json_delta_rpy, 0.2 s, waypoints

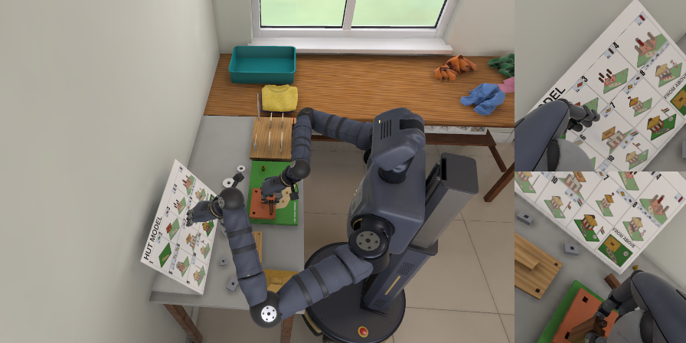R 432 20 111, 0 0 -100, 97 26 0, 6, tips 15 31 124, 16 58 125, 7 45 63, -10 43 56, -22 42 51. L 574 244 243, 0 0 -100, -100 0 0, 96, tips 15 12 123, 21 -106 124, 4 -106 125, -13 -107 122, -28 -104 102. Base. Camera 201 717 1187, 24 -59 -77, -94 -33 -4

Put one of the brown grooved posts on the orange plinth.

{"right": {"position": {"x": -0.8, "y": 2.8, "z": -5.1}, "rotation": {"roll": 0.2, "pitch": 0.0, "yaw": 0.2}, "grip": 0.00, "thumb": {"thumb_x": 2.0, "thumb_y": 13.9, "thumb_z": -4.5}, "index": {"index_x": 2.3, "index_y": -14.2, "index_z": -5.1}, "middle": {"middle_x": 0.0, "middle_y": 0.0, "middle_z": -0.1}, "ring": {"ring_x": -0.1, "ring_y": 0.3, "ring_z": -0.2}, "little": {"little_x": 0.4, "little_y": 0.0, "little_z": 0.0}}, "left": {"position": {"x": -0.2, "y": -1.1, "z": 0.4}}}
